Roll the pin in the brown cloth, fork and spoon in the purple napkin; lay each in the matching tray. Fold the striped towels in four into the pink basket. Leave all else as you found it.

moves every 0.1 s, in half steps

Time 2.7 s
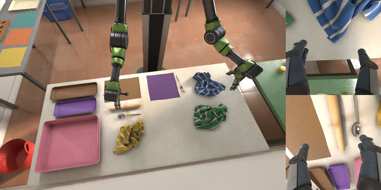C564 R453736355500600500500500400126t500425646i512574647m488574647e463650418 L675736396500600500501500600126t500575645i512426647m488426647e620662444

R499498504t500501500i500499500m500499500 L499498502t500499500i500501500m500501500
Rt500503501i500498501m500498501 L495496503498502500500
R499498502498498499500t500507503i500495502m500495502 L488494503496508499500
R500500502496494499500t500503501i500498501m500498501 L479492505493514497500t500498501i500502501m500502501
R500500502494492499500t500509503i500493502m500493502 L468490505489522496500t500492503i500506502m500506502
Rt500515504i500488503m500488503 L469490507489522498500t500497501i500503501m500503501
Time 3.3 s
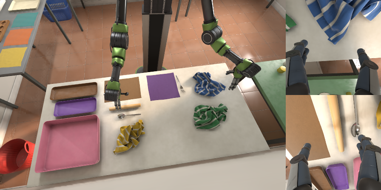C564 R453736355500600498502498400122t500431648i512570648m488570648e463652420 L672735397501600497507503600126t500572646i512428647m488428647e616666447

Rt500520504i500484504m500484504 L477492506t500492502i500506502m500506502
Rt500493497i500506498m500506498 Lt500488502i500509502m500509502
Rt500494497i500504498m500504498 Lt500488503i500509502m500509502
Rt500485495i500512496m500512496 Lt500504499i500497499m500497499
Rt500499499i500501499m500501499 L500498502t500512496i500492497m500492497
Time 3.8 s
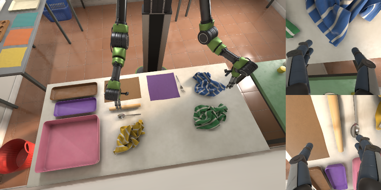C564 R453736355500600497503497400114t500435648i512566649m488566649e463652420 L670735397500600493514506599105t500560650i512438650m488438650e613668450

Rt500494498i500504498m500504498 Lt500512496
hold
L499496504
L499496504
R499498502 L497496505
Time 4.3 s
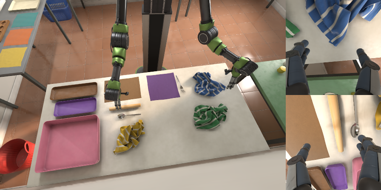C564 R453736355500600497503497400124t500429646i512570647m488570647e463652421 L670734397500600493514506599125t500572646i512429647m488429647e613668451

hold
hold
hold
B500498500
B500492502
B500482504
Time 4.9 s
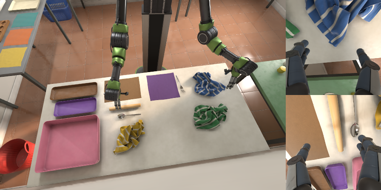C564 R453736355500600497504497400124t500429646i512570647m488570647e462652420 L669734398500600493514506599125t500572646i512429647m488429647e611669451

L494494501500500498500 B499471507
B499461509
L491492504 B499452510
B499445512
L498498502 B499439514
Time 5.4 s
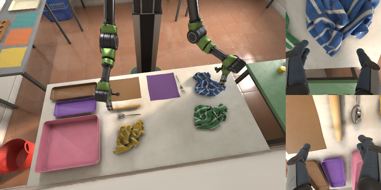C564 R435736353500600497507497400124t500429646i512570647m488570647e443652418 L650734403501600493510506599125t500572646i512429647m488429647e591669455

B499436515
B499433515
B500433515
B500434515
B499437514
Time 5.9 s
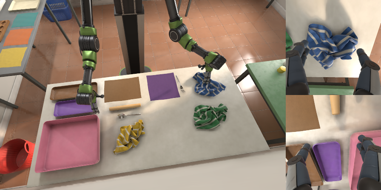C564 R409736348501600497513497401124t500429646i512570647m488570647e413652414 L620734410502600493505506600125t500572646i512429647m488429647e559669458

B499441513
B499447511
B499455510
B499464508
B500474506
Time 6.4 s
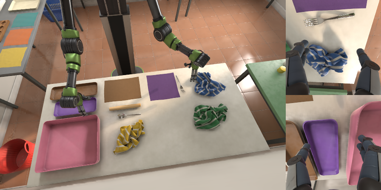C564 R388736343501600497517497401124t500429646i512570647m488570647e390652410 L597733414502600494500506600125t500572646i512429647m488429647e533669460

B500485503
hold
hold
hold
hold
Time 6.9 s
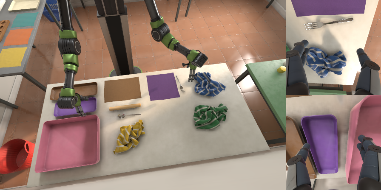C564 R386736342501600497517497402124t500429646i512570647m488570647e387652409 L595734415502600494500506600125t500572646i512429647m488429647e530669460

hold
hold
R502500500498496496500 L490496497498504500500t500499500
R514498499493490495500 L487500495496510502500
R528498499487482491500t500504501i500497501m500497501 L479502490494516505500t500496501i500503501m500503501
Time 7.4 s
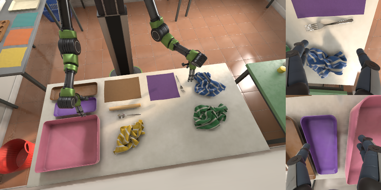C564 R386736342502600497518497402124t500429646i512570647m488570647e387653409 L593734414502600493501507600125t500571646i512429647m488429647e529669460

R538496498483474488500t500502500i500498500m500498500 L470504485492522505500t500497500i500503500m500503500
R544498498481468486500t500505501i500496501m500496501 L462504481492528505500t500496501i500504501m500504501
R546498496481466486500t500501499i500498499m500498499 L458504480490530505500t500489502i500509502m500509502
R546500498481464486500t500503501i500498501m500498501 L456502480490532505500t500499500i500501500m500501500
R546498500483464488500t500509502i500493502m500493502 L456502482490532505500t500492501i500506501m500506501
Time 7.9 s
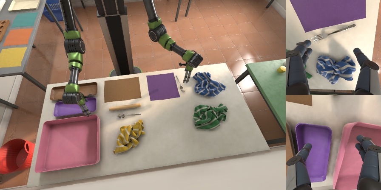C564 R396736341513598485539481410116t500433646i512566647m488566647e389661418 L586735410496599487521513597109t500562647i512436648m488436648e524672462

R548498501485464489500t500501500i500499500m500499500 L458502484492532505500t500502498i500499498m500499498
R549498503487464489500t500506501i500495501m500495501 L456502486492532505500t500498500i500501500m500501500
R547498506489462491500t500496499i500504499m500504499 L459502488494534505500t500489501i500509501m500509501
R547498510489462491500t500506500i500497500m500497500 L457502490494534505500t500500499i500500499m500500499
R547498512491460491500t500498498i500501498m500501498 L457502492494534503500t500495500i500504500m500504500
